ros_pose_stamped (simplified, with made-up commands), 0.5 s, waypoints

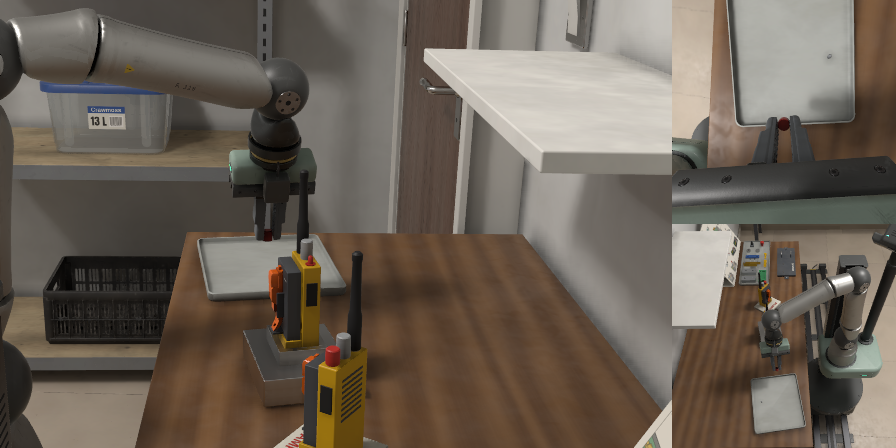R 275 -336 103, 32 5 -95, 17 -99 0, 13. Base. Camera -979 -330 527, 95 -8 -31, -7 -100 3
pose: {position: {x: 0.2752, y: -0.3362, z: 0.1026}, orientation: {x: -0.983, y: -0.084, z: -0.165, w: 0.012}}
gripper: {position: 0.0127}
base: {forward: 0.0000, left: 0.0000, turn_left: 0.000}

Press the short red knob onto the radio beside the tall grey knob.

pose: {position: {x: 0.1118, y: -0.2960, z: 0.1975}, orientation: {x: -0.982, y: -0.088, z: -0.164, w: 0.014}}
gripper: {position: 0.0000}
